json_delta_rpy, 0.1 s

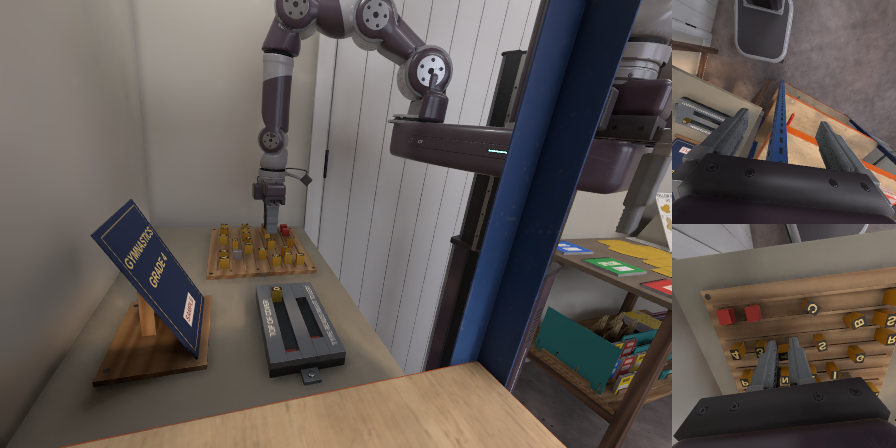R 332 -383 898, 0 0 -100, 23 97 0, 17. L 269 207 1111, 0 0 -100, 0 100 0, 94. Base. Camera 672 307 1166, -60 -74 -30, -79 60 11

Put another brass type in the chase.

{"right": {"position": {"x": -0.3, "y": 2.0, "z": 9.0}, "rotation": {"roll": 0.0, "pitch": -0.1, "yaw": -0.5}, "grip": 0.11}}
